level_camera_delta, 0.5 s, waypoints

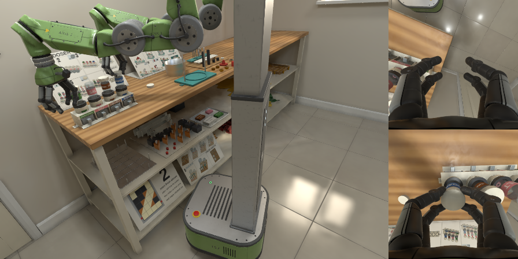R -409 311 1075, 2 100 -4, -67 -2 -74, 25, tips 19 -20 145, 18 21 145, -18 20 145, -18 -20 145. L -508 315 734, 0 100 0, -37 0 -93, 45, tips 19 30 146, 18 -30 147, -18 -30 146, -18 31 146. Base. Camera 1333, -5 53 85, 100 9 0

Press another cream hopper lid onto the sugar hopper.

R501505500500500500485t498524488i504465482m505466482r505534483 L500500500500500500501t500500500i500500500m500500500r500500500 B500500500
